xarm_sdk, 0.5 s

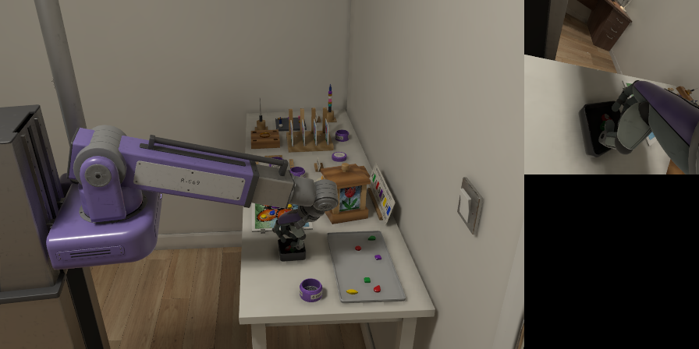R 495 90 21, 0 0 -100, -66 75 0, 6, tips 18 30 104, 18 66 105, 6 35 86, -9 31 78, -18 32 70. Camera 316 -1079 887, 8 88 -47, 99 -12 -4
arm.set_servo_cartesian([495.2, 90.4, 21.4, -179.8, -0.2, -138.5])
arm.set_gripper_position(51)
arm.move_thumb(17.5, 29.9, 104.1)
arm.move_index(17.8, 65.7, 105.3)
arm.move_middle(6.4, 35.4, 86.3)
arm.move_ring(-8.6, 31.3, 78.4)
arm.move_little(-17.7, 32.0, 69.6)

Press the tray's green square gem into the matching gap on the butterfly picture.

arm.set_servo_cartesian([537.7, 52.2, 62.2, -180.2, 0.0, -149.2])
arm.set_gripper_position(50)
arm.move_thumb(17.6, 29.9, 104.6)
arm.move_index(17.7, 65.3, 105.3)
arm.move_middle(6.4, 35.7, 86.8)
arm.move_ring(-8.5, 31.1, 77.5)
arm.move_little(-17.5, 32.3, 70.2)
